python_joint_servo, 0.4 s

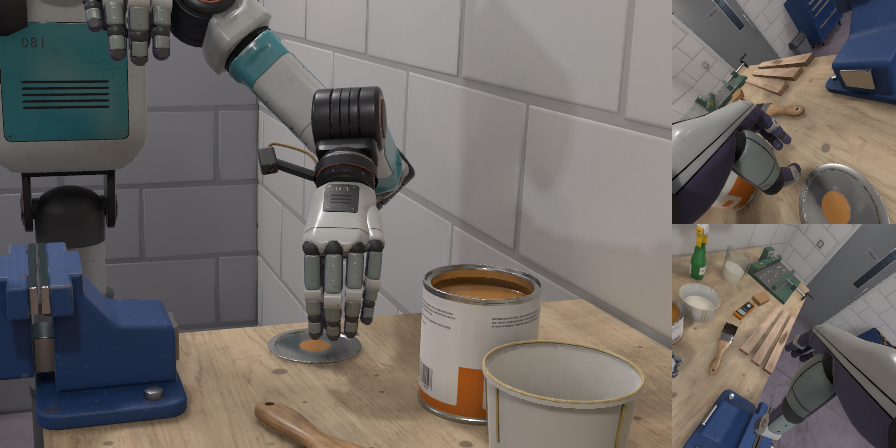R joints 96 8 -65 74 53 -98 56, 622 48 323, 0 0 -100, 100 0 0, 93, tips 15 -10 122, 21 103 119, 4 105 123, -13 105 119, -28 101 98. L joints 35 38 -24 101 43 -71 7, 594 218 54, 11 -4 -99, -93 35 -12, 30, tips 15 -25 122, 21 -70 123, 4 -70 123, -12 -70 120, -27 -72 107. Torso joints 443. Camera 1456 -44 379, -92 29 -24, 29 96 2
right.servo_j([1.683, 0.138, -1.128, 1.290, 0.926, -1.702, 0.975])
right.gripper.move(0.093)
right.move_thumb(0.015, -0.010, 0.122)
right.move_index(0.021, 0.103, 0.119)
right.move_middle(0.004, 0.105, 0.123)
right.move_ring(-0.013, 0.105, 0.119)
right.move_little(-0.028, 0.101, 0.098)
left.servo_j([0.615, 0.656, -0.415, 1.764, 0.757, -1.241, 0.126])
left.gripper.move(0.030)
left.move_thumb(0.015, -0.025, 0.122)
left.move_index(0.021, -0.070, 0.123)
left.move_middle(0.004, -0.070, 0.123)
left.move_ring(-0.012, -0.070, 0.120)
left.move_little(-0.027, -0.072, 0.107)
torso.move(0.443)

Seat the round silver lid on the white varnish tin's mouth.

right.servo_j([1.682, 0.141, -1.127, 1.291, 0.926, -1.702, 0.974])
left.servo_j([0.613, 0.619, -0.439, 1.654, 0.741, -1.157, 0.070])
left.move_ring(-0.012, -0.071, 0.120)
